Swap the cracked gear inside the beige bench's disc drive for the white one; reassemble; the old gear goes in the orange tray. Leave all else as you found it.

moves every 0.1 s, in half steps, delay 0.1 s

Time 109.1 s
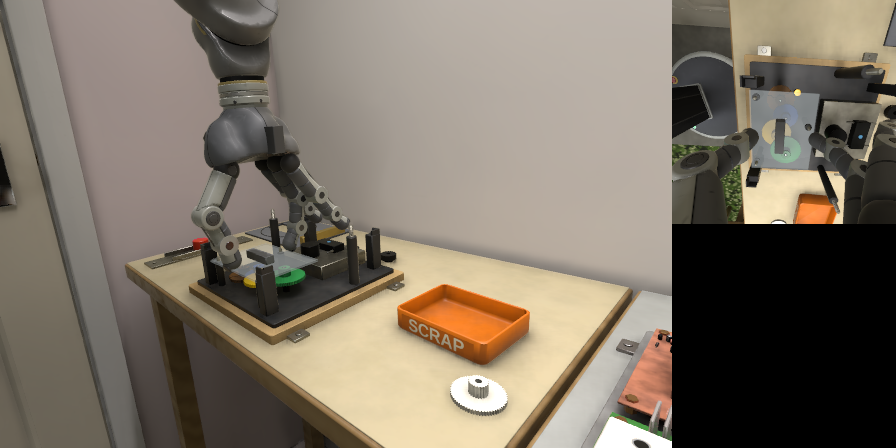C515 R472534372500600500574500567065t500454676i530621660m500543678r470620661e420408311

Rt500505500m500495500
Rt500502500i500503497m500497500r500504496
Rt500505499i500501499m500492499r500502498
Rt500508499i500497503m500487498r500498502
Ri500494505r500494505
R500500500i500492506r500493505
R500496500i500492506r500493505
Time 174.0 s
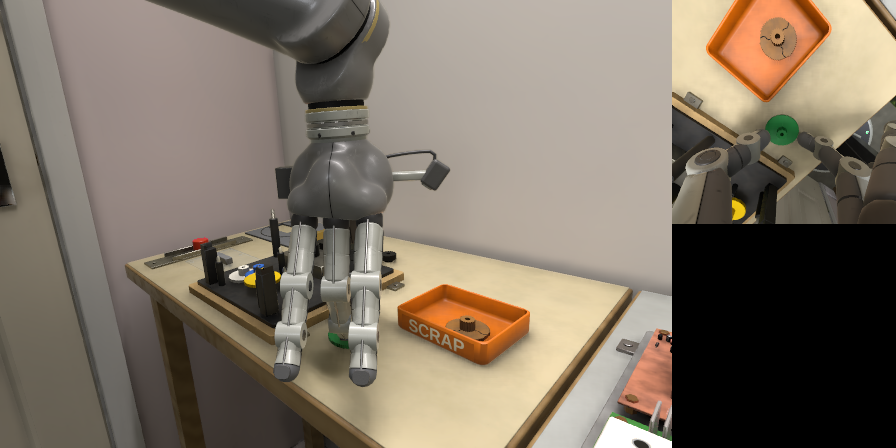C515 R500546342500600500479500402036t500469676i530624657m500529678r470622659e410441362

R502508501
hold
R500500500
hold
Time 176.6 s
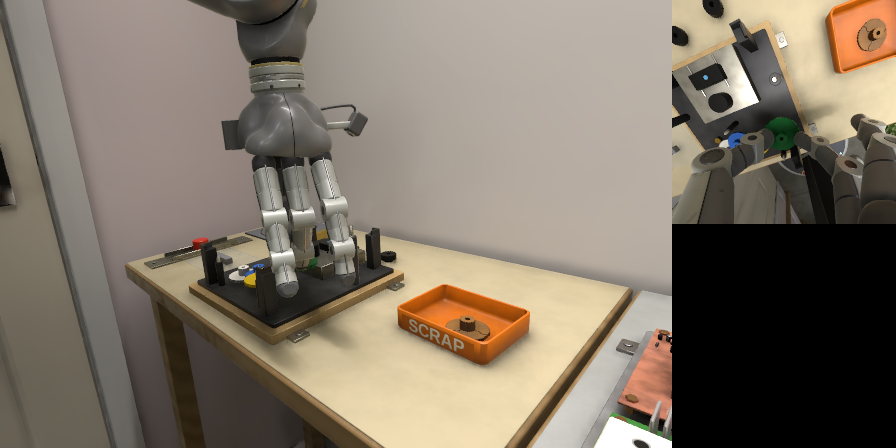C515 R482531363501600499537499407026t500474676i530595676m500524678r470603673e391428347

R482510519502484501500
R493510506
hold
hold
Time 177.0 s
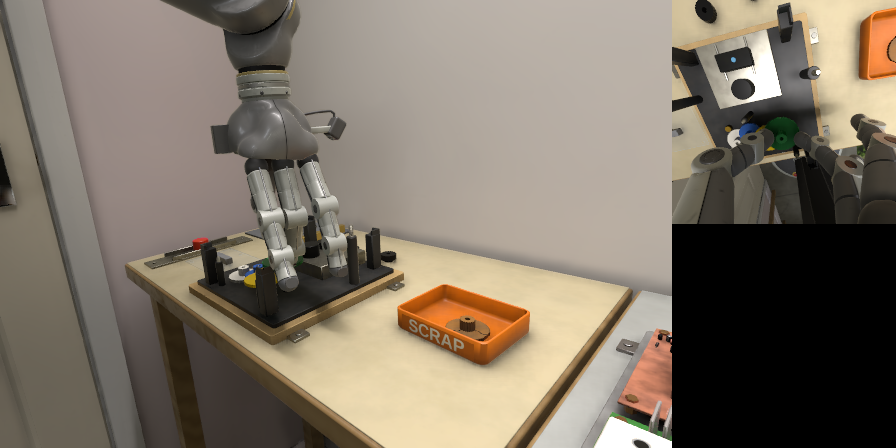C515 R480533365500600500544500410026t500474676i530595676m500524678r470603673e390427346

hold
R502506501
R502512501
R500516500
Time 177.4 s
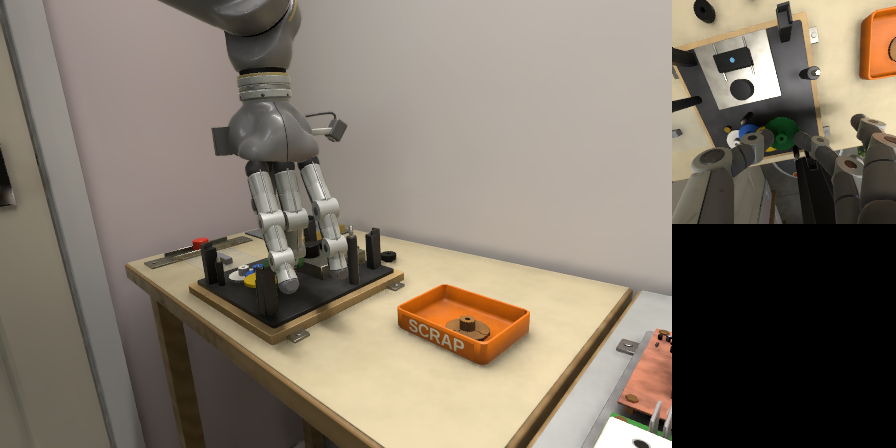C515 R480534365500600500544500410026t500474676i530595676m500524678r470603673e390428347

R501516498
R503516499
R502514501
hold
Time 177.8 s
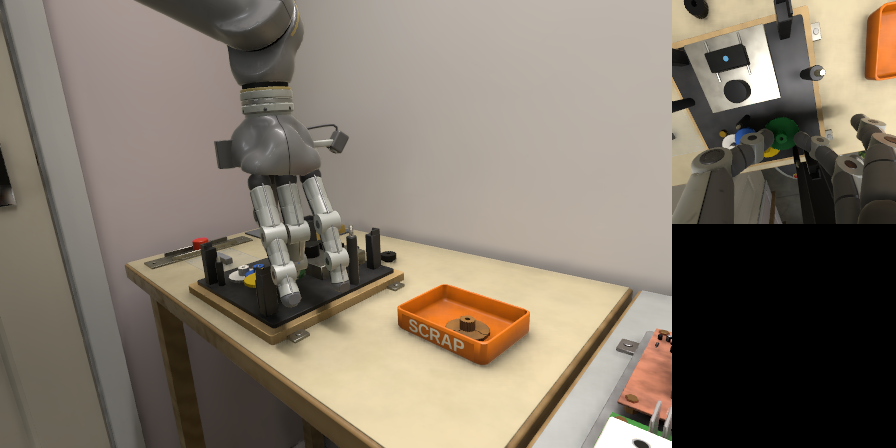C515 R480538365500600500544500410026t500474676i530595676m500524678r470603673e391429349

hold
R500500500
hold
Ri500500501r500506496
Rt500507498i500507497m500488496
Rt500500499i500520489m500497498r500512491
Rt500496500i500521487m500504500r500519486
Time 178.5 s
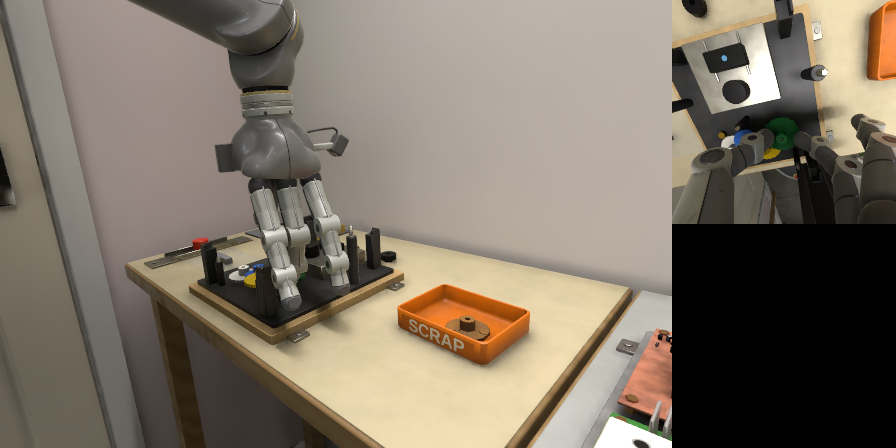C515 R480538365500600500544500410026t500474676i530599675m500524678r470604673e391429349

Rt500495500i500519487m500505500
Ri500514489
Ri500509493r500508493
Rt500499500m500501500
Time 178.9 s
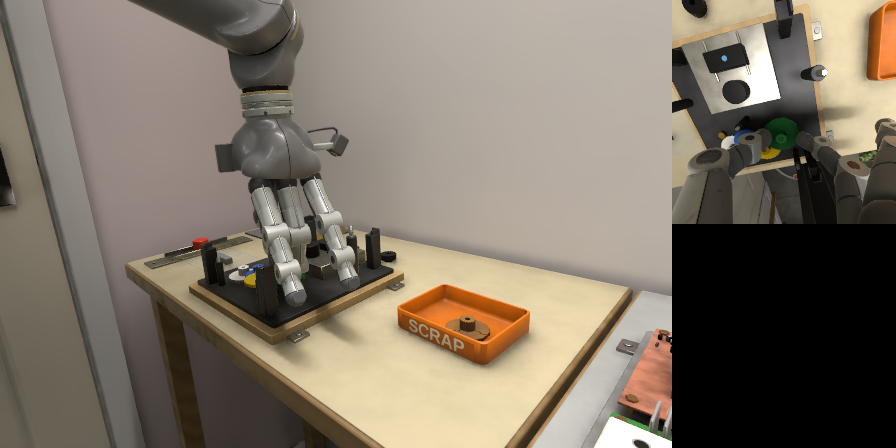C515 R480538365500600500544500410034t500470676i530622659m500528678r470621660e391429349

R500498500
R500488500
R500478500
R500474500
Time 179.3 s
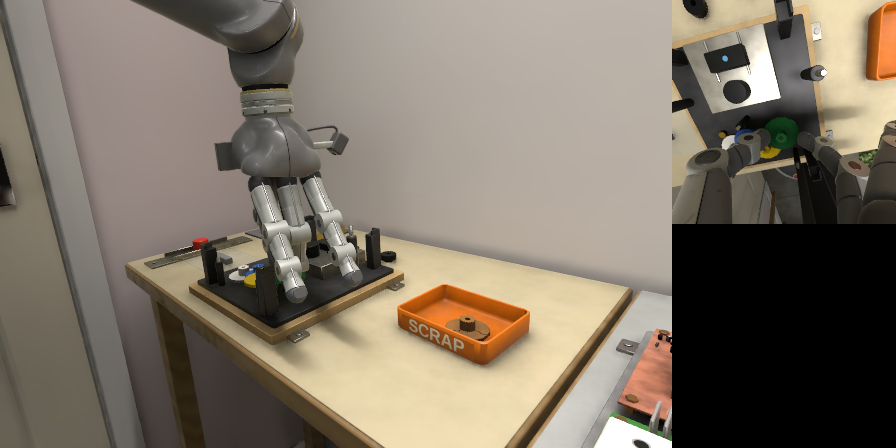C515 R480536365500600500544500410035t500470676i530625657m500528678r470623659e391428348

R501474498
R500484500
hold
hold
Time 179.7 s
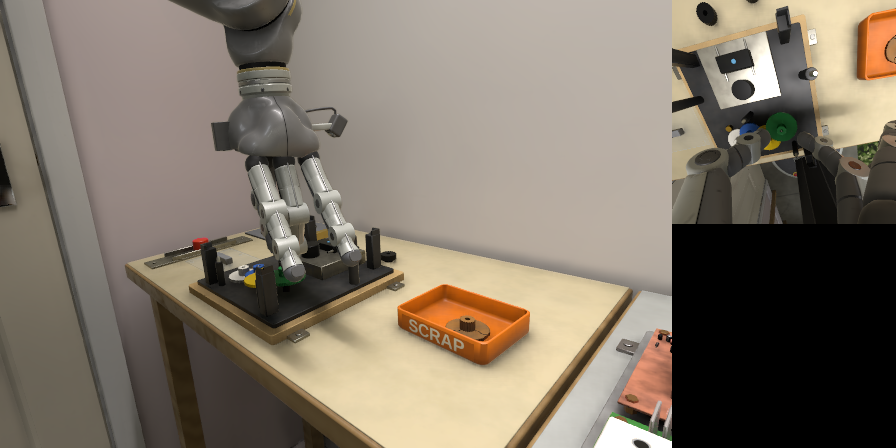C515 R480532365500600500544500410035t500470676i530625657m500528678r470623659e390427346

hold
R497488503500494500500t500495500m500505500
R491474512500486500500t500487500m500513500
R477464534500462500500t500481500m500519500
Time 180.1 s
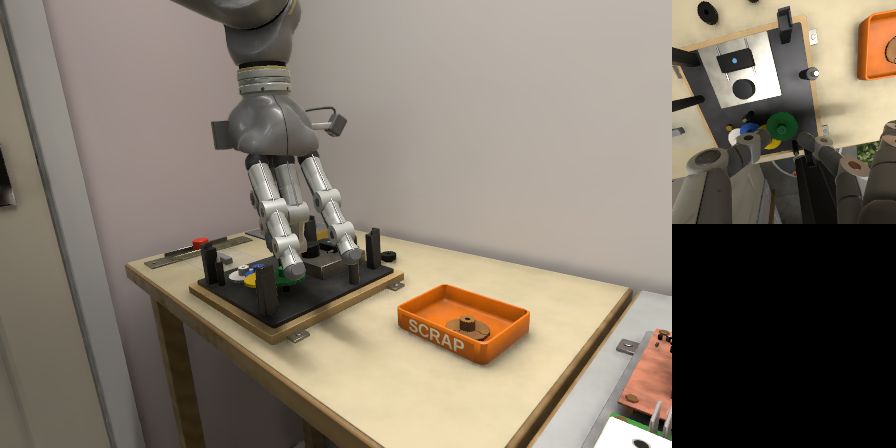C515 R480530366500600500547500412039t500468676i530625657m500530678r470623659e389426344

R460462556500436500500
R448468572500418500500
R442476583499408502500
R440484587499404502500e512482474
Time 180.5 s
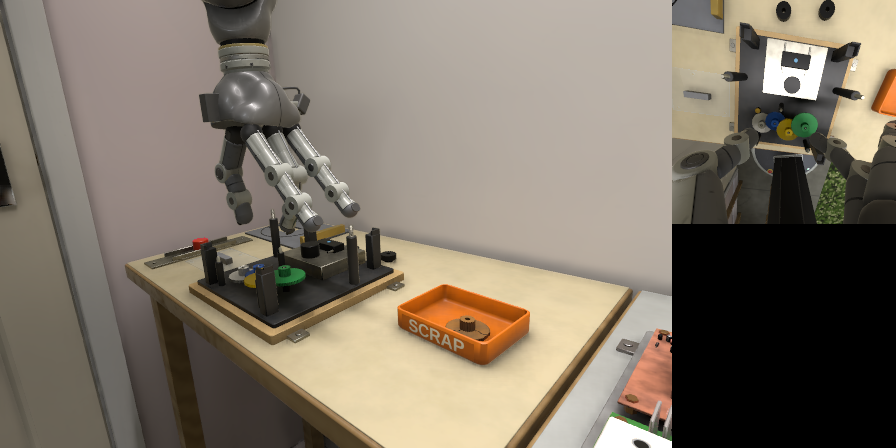C515 R470523379500600500585500447072t500451676i530625657m500547678r470623659e389419334

R440490587500404500500
R438500586500404500500
R442510583502406501500
R446528576502414501500
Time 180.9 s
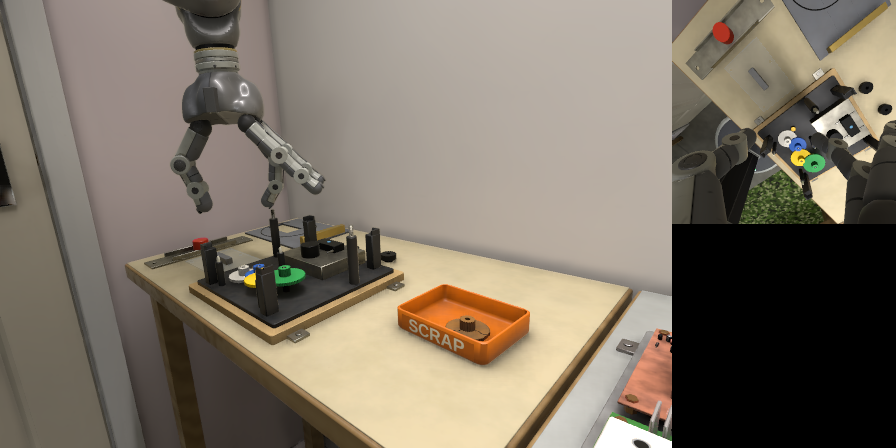C515 R457522399500600499598500519074t500450676i530625657m500548678r470623659e392418333

R454548566502426501500e503522537
R467566548502448501500
R481574529502468501500
R491560512502484501500
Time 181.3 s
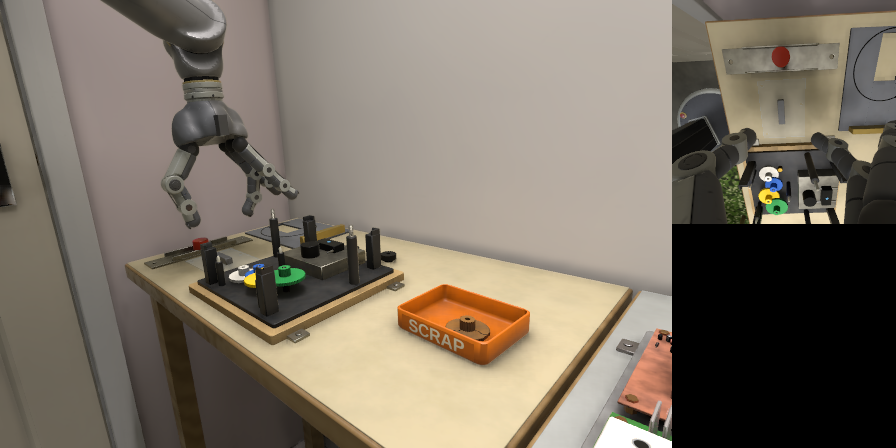C515 R448533412500600500577500564074t500450676i530625657m500548678r470623659e393423342

R497540501
R501520498
hold
R503502499500500500500
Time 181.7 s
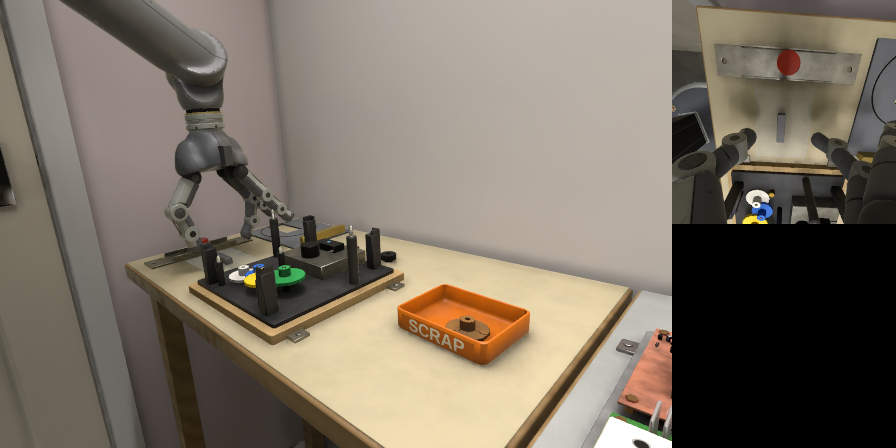C515 R447541413500600500574500568074t500450676i530625657m500548678r470623659e393425344

hold
hold
R500508500
R500516500
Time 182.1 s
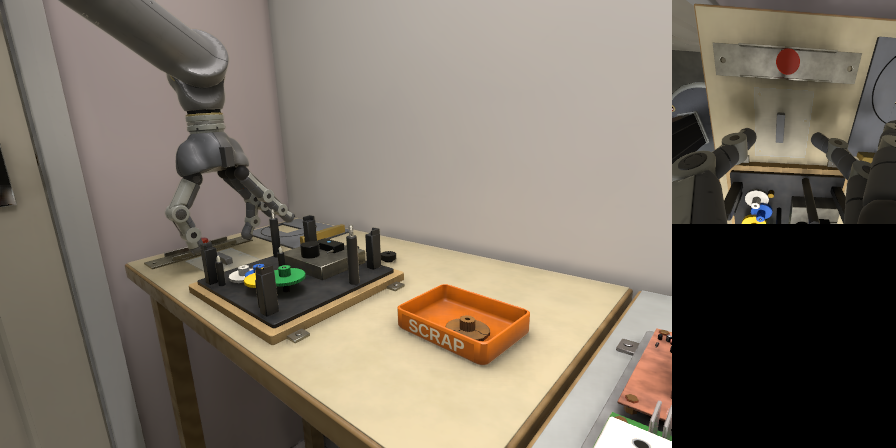C515 R447541413500600500574500568074t500450676i530625657m500548678r470623659e393425345

R500522500
R501524498
R501522498
R500518500
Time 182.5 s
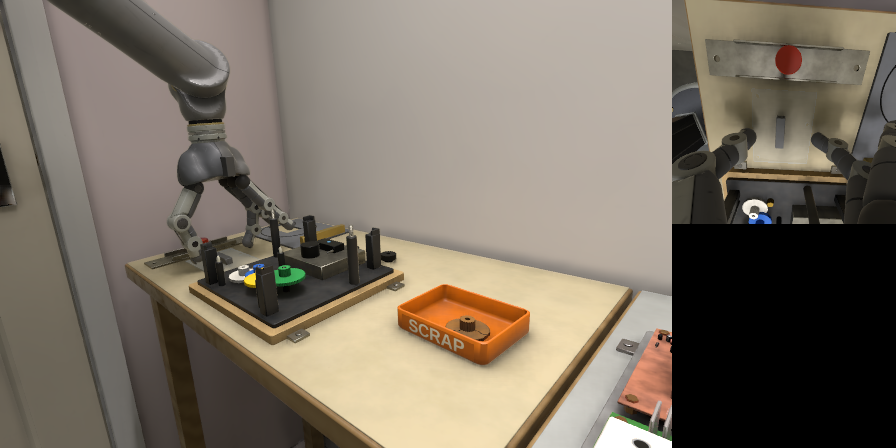C515 R447546413500600500574500568074t500450676i530625657m500548678r470623659e393427347

hold
hold
hold
Rt500505500m500495500
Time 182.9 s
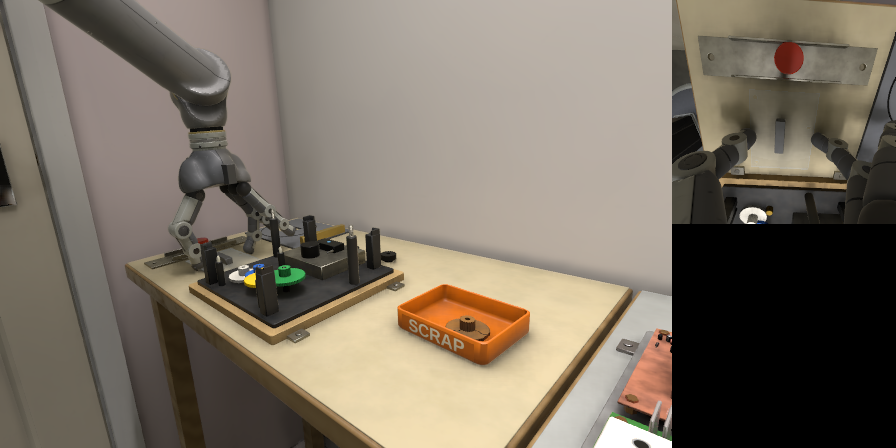C515 R447548413500600500574500568074t500450676i530625657m500548678r470623659e393427347

hold
Rt500505500m500495500
Rt500505500m500495500
Rt500505500m500495500
Rt500505500m500500501
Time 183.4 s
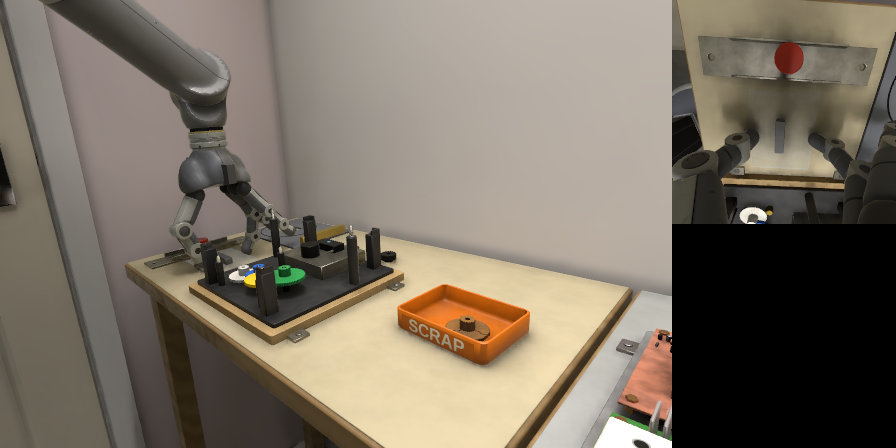C515 R447548413500600500574500568064t500455676i530625657m500542678r470623659e393427347

Rt500502500m500497500
Rt500504499i500498502m500492499r500499500
Rt500507499i500494505m500487498r500495504
Ri500490508m500486498r500492507
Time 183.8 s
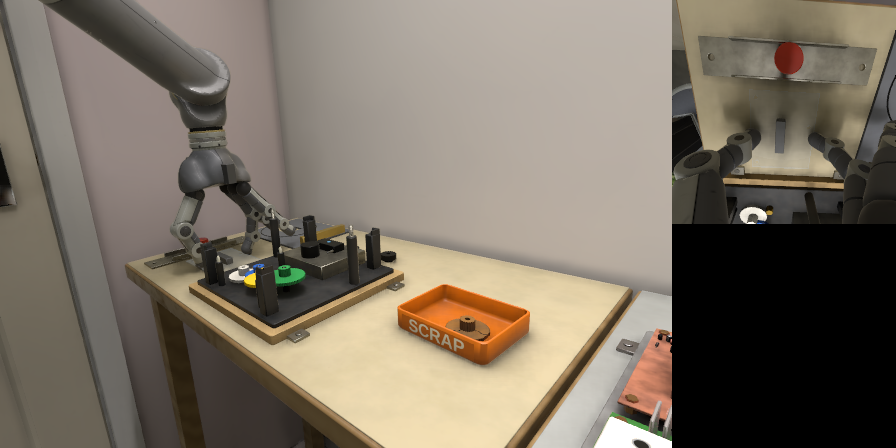C515 R447547413500600500574500568063t500456676i530624658m500543678r470621660e393427347

Rr500493506
R500494500i500492506r500494504
R500482500i500492505
R501464498i500492505r500497502
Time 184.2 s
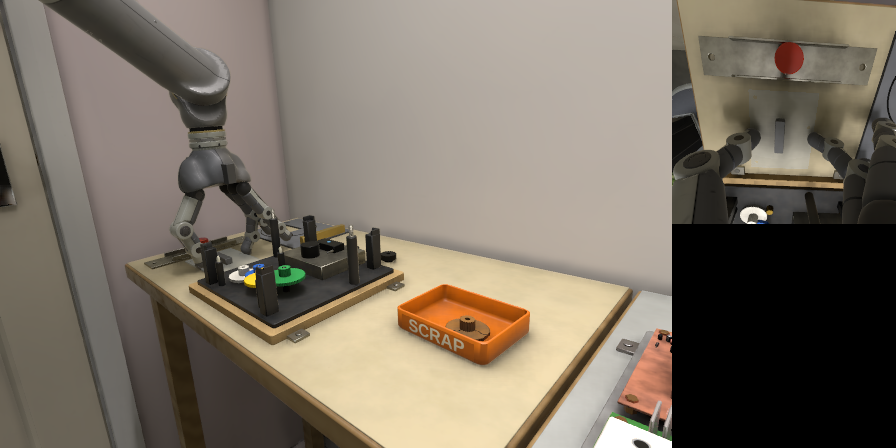C515 R447547413500600500574500568063t500456676i530614666m500543679r470609669e393427346

R503440497i500492505m500487497e497480473
R505418493i500492505e499474463
R510406485i500492505r500503498e507466453
R519408473i500493504e514464450
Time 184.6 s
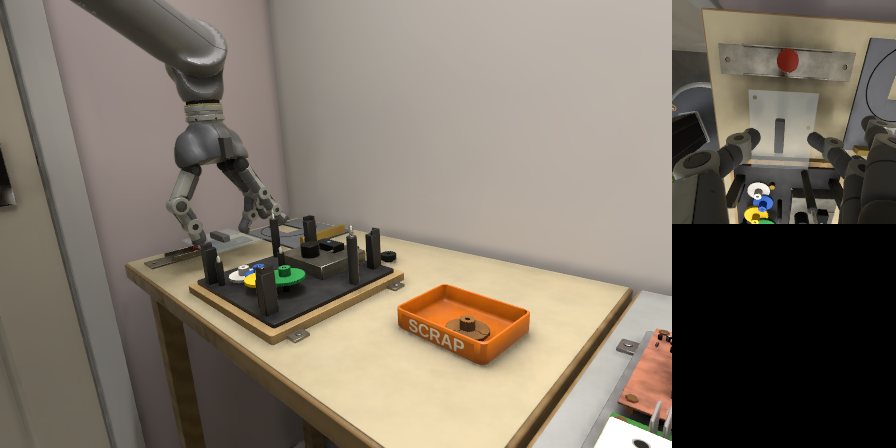C515 R448532412500600500574499568063t500456676i530604672m500542678r470605672e394420338

R525426460e516468451
R531452450
R538478437
R547498424
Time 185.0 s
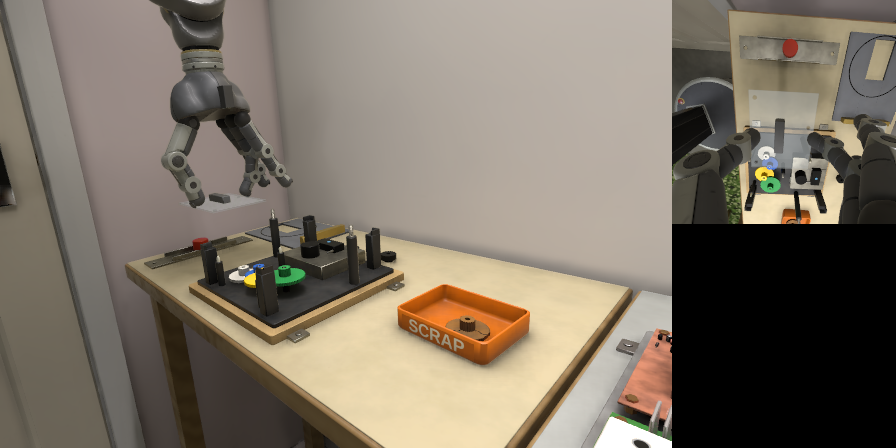C515 R454518402500600501574499568063t500456676i530599675m500542678r470605672e398414327

R555510416
R556516412
R553520415
R547526424e518492481
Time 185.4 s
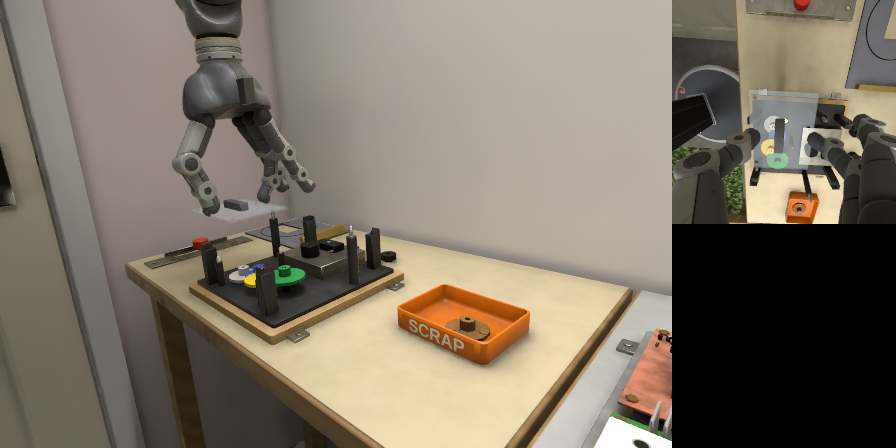C515 R466520383500600500574500568063t500456676i530598675m500542678r470605672e405409317

R538530444
R520530469
R507520486
hold
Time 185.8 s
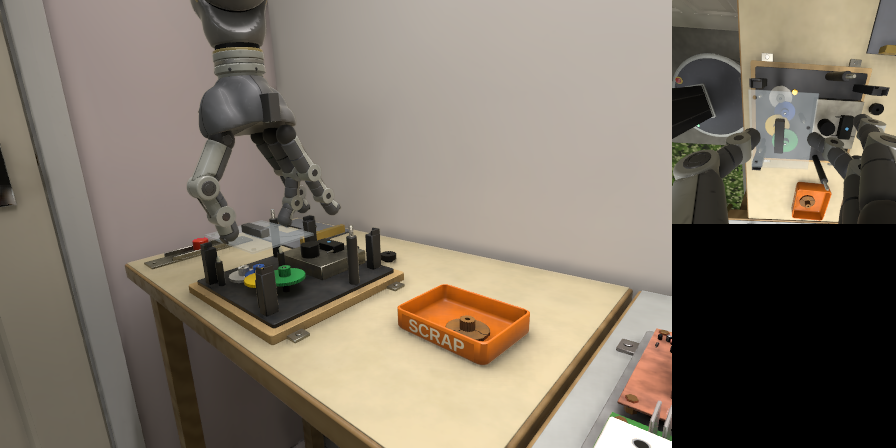C515 R472527372500600500574500568063t500456676i530598675m500542678r470605672e406409317

R500502500500502500500
hold
hold
R499504502
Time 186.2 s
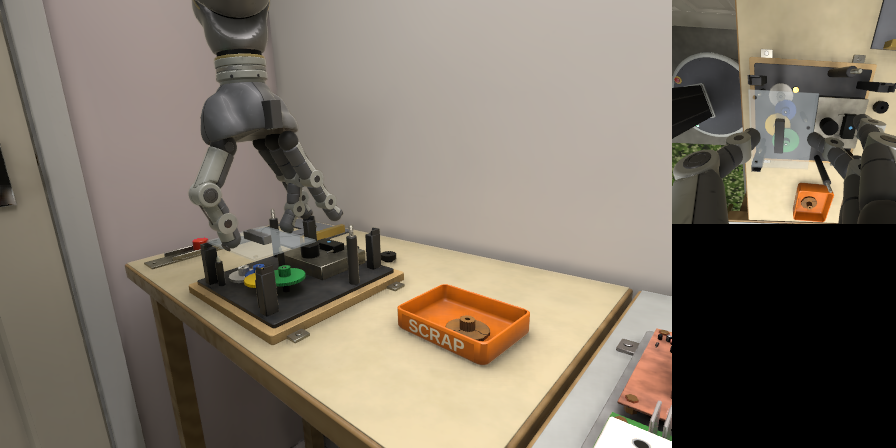C515 R473527372500600500574500567063t500456676i530598675m500542678r470605672e406409317

R499510502500498500500
R499514502
R500516500
R500518500
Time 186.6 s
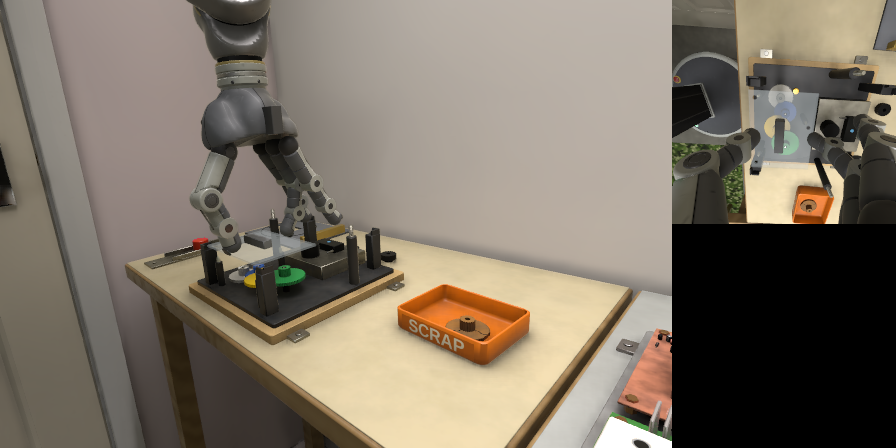C515 R472530372500600500574500568063t500456676i530598675m500542678r470606672e406410320

R500518500
R500514500
R500512500
R500508500
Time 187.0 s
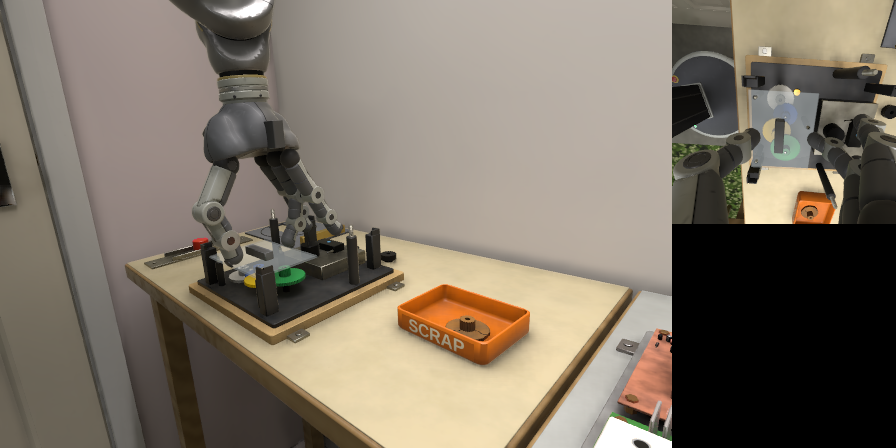C515 R472533372500600500574500568063t500456676i530598675m500542678r470606672e406411322

hold
hold
Ri500499500m500487498r500503498
Rt500505499i500506497m500491499r500505496
Rt500500499i500516491m500498499r500510493
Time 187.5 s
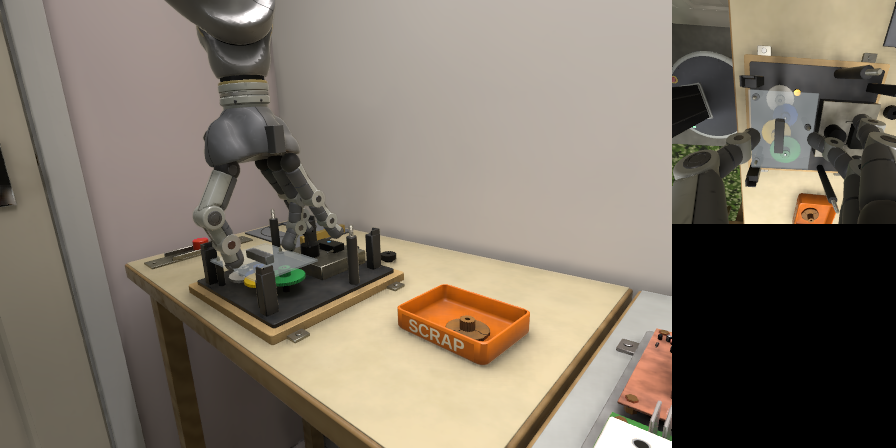C515 R472534372500600500574500568063t500456676i530599675m500542678r470606672e406411323

Rt500496500i500516490m500503500r500517487
Rt500495500i500514490m500504500
Rm500505500r500510492
Rt500498500i500508494m500503500r500505496
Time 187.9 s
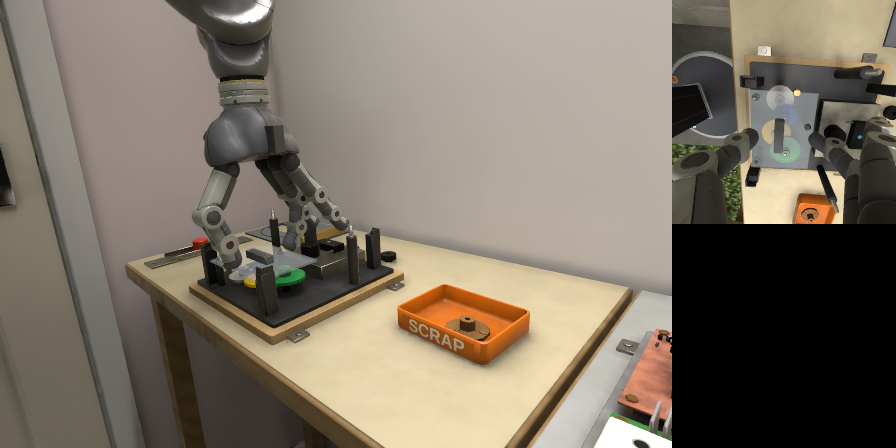C515 R472534372500600500574500568070t500452676i530612667m500545678r470620661e406411323

Ri500507495m500501500r500504496
R500498500i500506495
R500488500i500505495r500504497
R501478498i500507494r500503497
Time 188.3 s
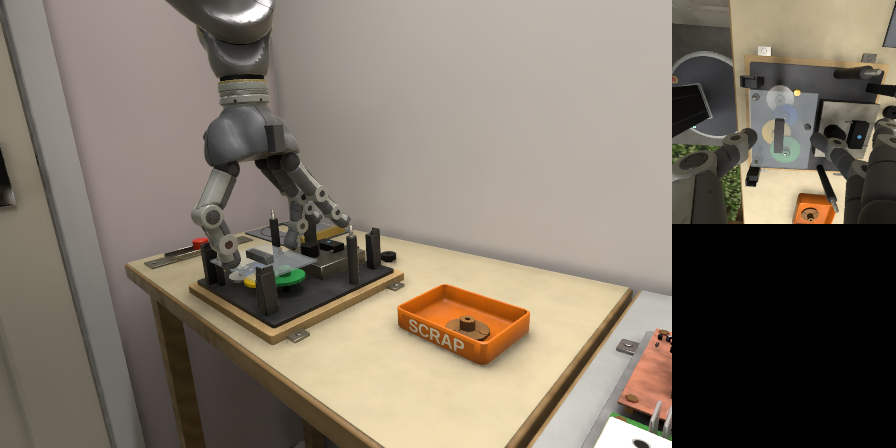C515 R472533373500600500574500568071t500452676i530619662m500546678r470621660e406411322

R501474498r500504496
R500474500r500502498
Rr500501499
R500496500
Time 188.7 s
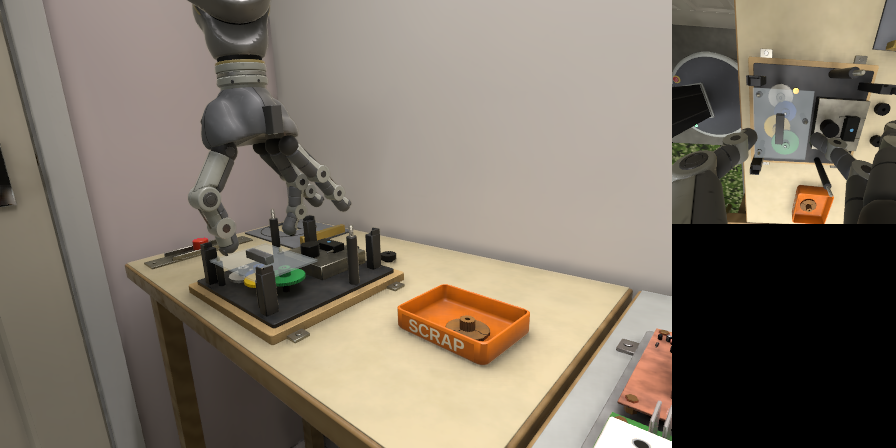C515 R472528372500600500574500568071t500452676i530625657m500546678r470625657e407409318

hold
hold
R503498514500492500500t500504500m500496500
R508496531501478498500t500512500m500488500
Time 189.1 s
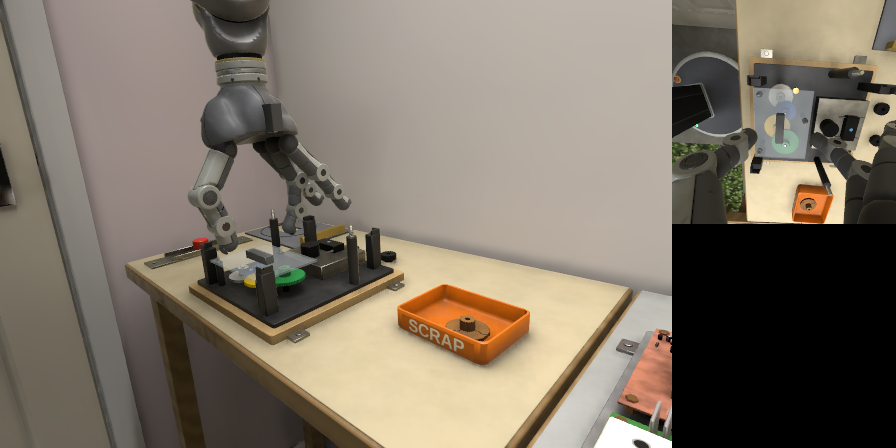C515 R473528373500600500572500569071t500452676i530625657m500546678r470625657e407410319

R515494557503460497500t500512500m500488500
R522490579505444498500t500512500m500488500
R529490596505434498500t500512500m500488500e518528560
R528490602507428498500t500505500m500497500e525530560
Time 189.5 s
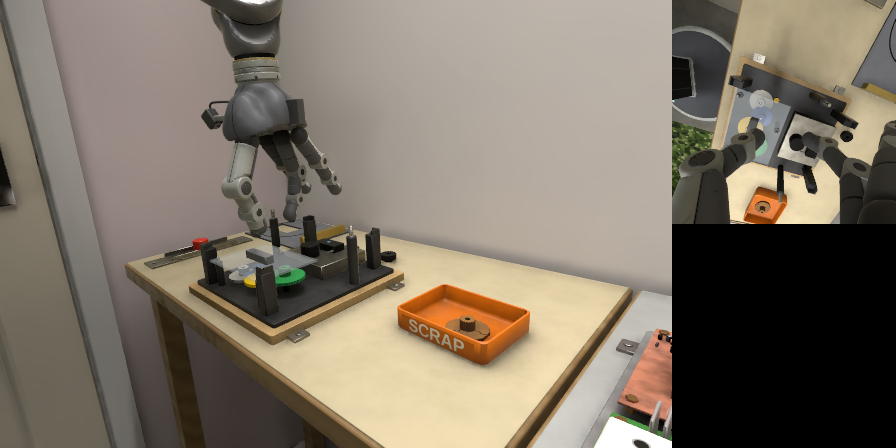C515 R478526390501600503539497592043t500465676i530625657m500532678r470625657e410414329

R528488602507426498500t500504499i500499501m500494499r500498502e533530555
R530488603509426499500t500503500i500499500m500497500r500501500e543534552
R531496605509428499500t500505500m500495500
R532504604508428501500i500501499m500496500
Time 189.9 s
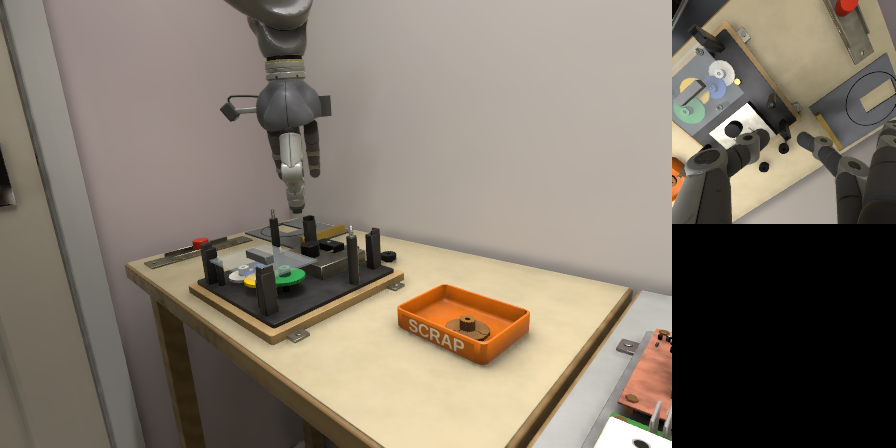C515 R484524413499600508483492598033t500470676i530621660m500527678r470625656e419422342

R530518598508430503500t500502500i500503497r500499501
R528532591509436503500t500505499i500502498m500493498r500498502
R520550572508450503500t500502500i500503497m500498500r500500499
R514560548506466502500t500504499i500502498m500495499r500499501
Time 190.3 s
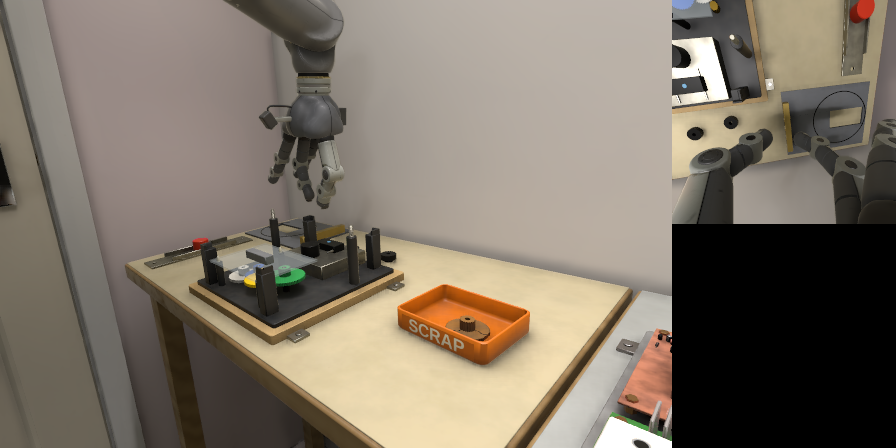C515 R490531432492599509440488579024t500474676i530619662m500521677r470623658e433436354

R507554526504482500500t500500501i500505496m500503501r500502498
R503538510r500504496e501516513
R499518502r500503497
R500504500t500499500i500504496r500503497
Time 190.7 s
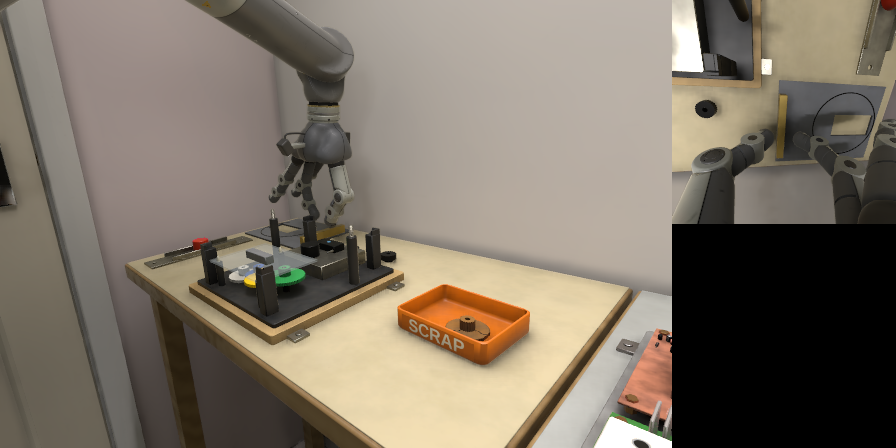C515 R491540436491599510434486574026t500474676i530622660m500523678r470622659e435442358

Rr500504496
R501498498500500500500i500503497
Ri500504496
R500502500i500503497
R500510500
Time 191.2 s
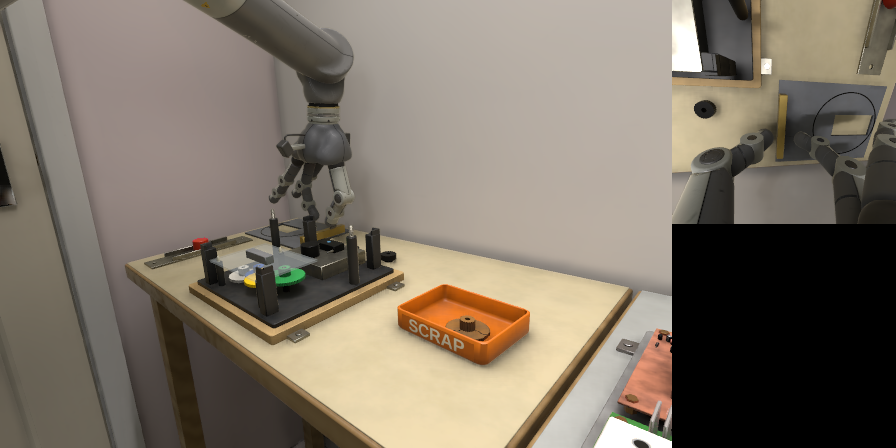C515 R491540436491599510434486574027t500474676i530621660m500524678r470622660e435441358

R500518500
R500522500
R500524500500502500500i500503497
R500522500
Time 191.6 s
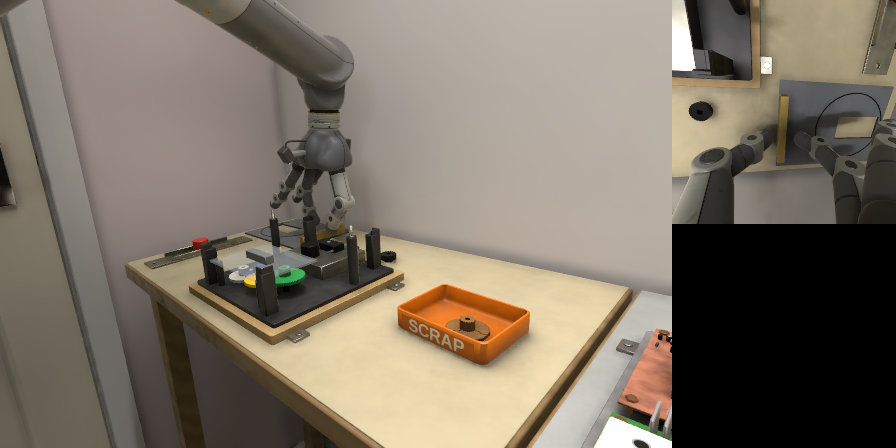C515 R491544436491599510434486574027t500474676i530620661m500524678r470622660e436443359

R500518500
Ri500503497
hold
Ri500503497
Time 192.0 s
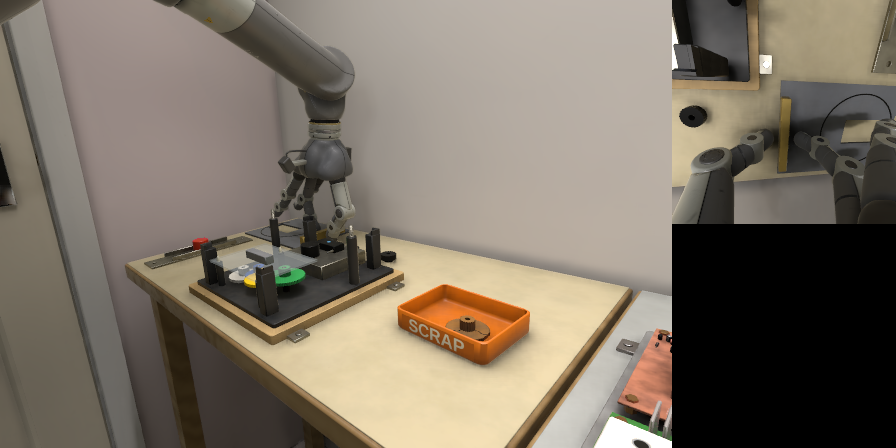C515 R491547436491599510434486574027t500474676i530618663m500524678r470622660e436444359

Ri500503497
Rt500504500i500507494m500496500r500503497
Rt500505500
Rt500505500m500495500
Rt500505500m500495500
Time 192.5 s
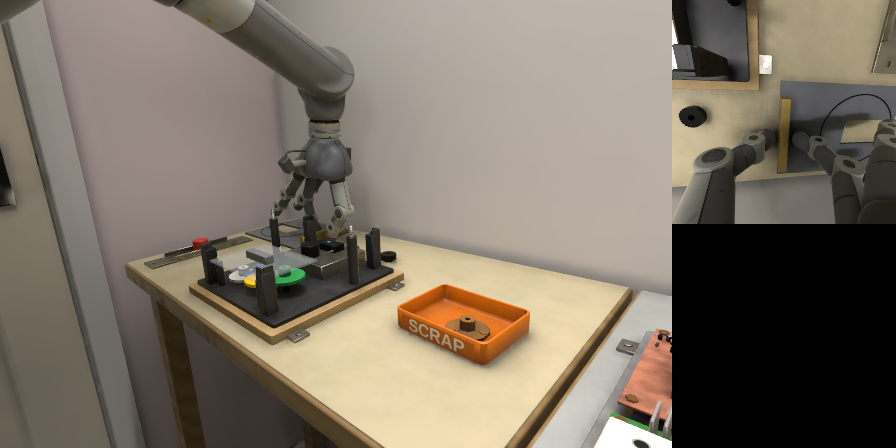C515 R491547436491599510434486574020t500477676i530623659m500520678r470621660e436444359

Rt500505500m500495500
Rt500505500m500495500
R500500500t500505500m500495500
Rt500505500m500495500
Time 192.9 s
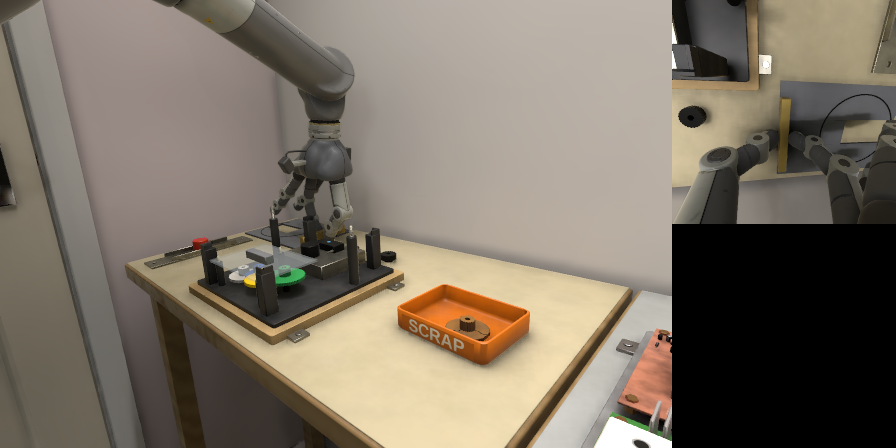C515 R491547436491599510434486574009t500482676i530624658m500515678r470621660e436444359

Rt500504499m500494498r500503497
Rt500512494i500498502m500481491r500500499
Rt500520490i500494505m500469483r500497503
Rt500522489i500490508m500466481r500494505
Rt500522489i500491507m500466481r500494505
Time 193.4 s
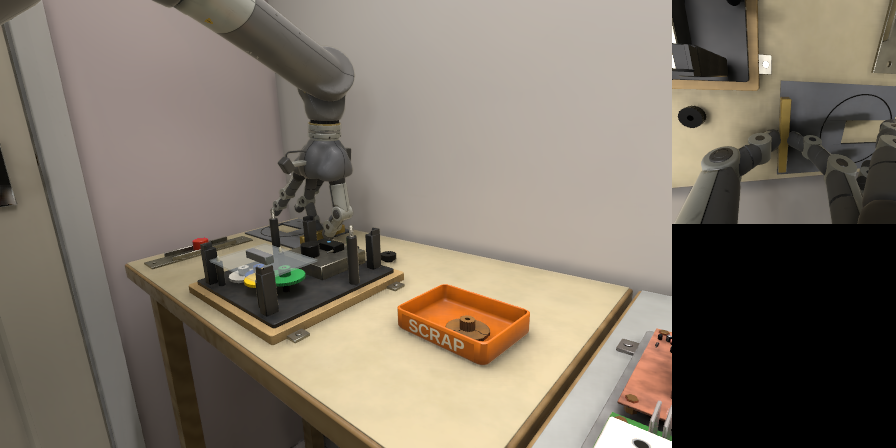C515 R491547436491599510434486574005t500484675i530619662m500513677r470617664e436444359

R501494498502500501500i500492506r500493505
R501488498505500504500i500492505r500494504
R501470496505502504500i500492505r500496503
R499454491505504504500i500492505r500495503
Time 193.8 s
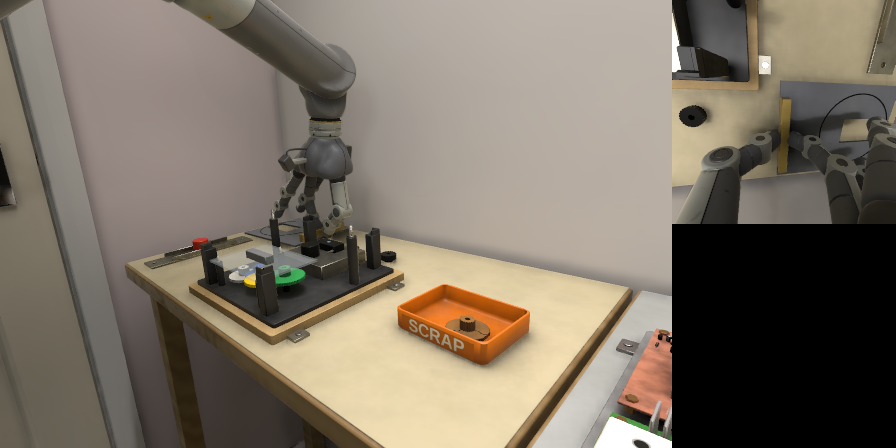C515 R491544436489599513435483574005t500485675i530608670m500513677r470610669e437442357

R491432473503516503500i500492505
R483420453501528503500i500493504r500498501e459438455
R476424433499540502500r500497501
R468438420499550502500r500496502
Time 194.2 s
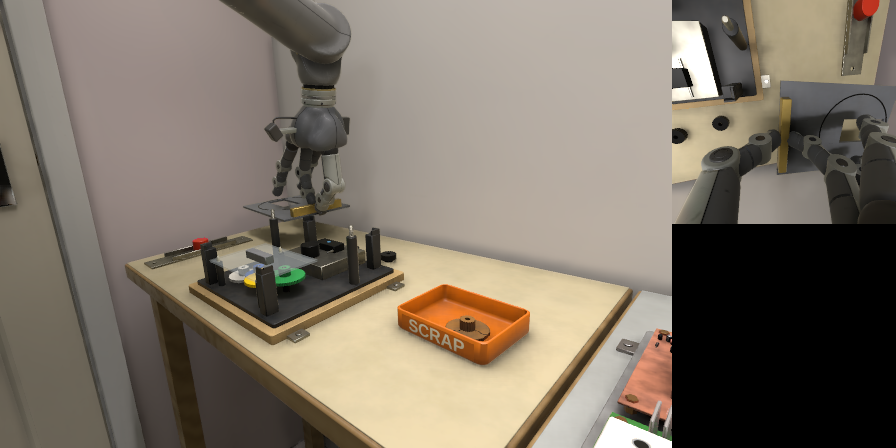C515 R487528426491598517451481585005t500485675i530600674m500513677r470605671e429429347

R468452409500556500500
R465460404498560499500i500498501r500495503
R463470403497562501500
R463474403497562501500
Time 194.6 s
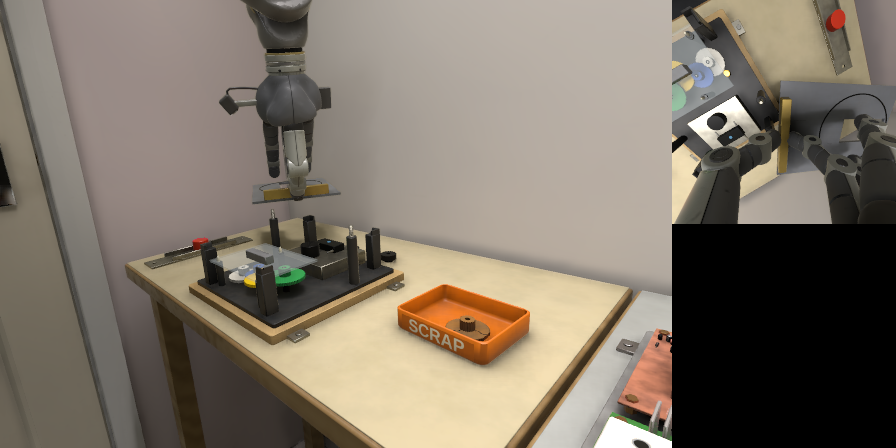C515 R480519406499598519494481598005t500485675i530599675m500513677r470600675e416414327

R465476404497558501500
R466480408497556501500
R469482416497552501500
R471484423498548499500
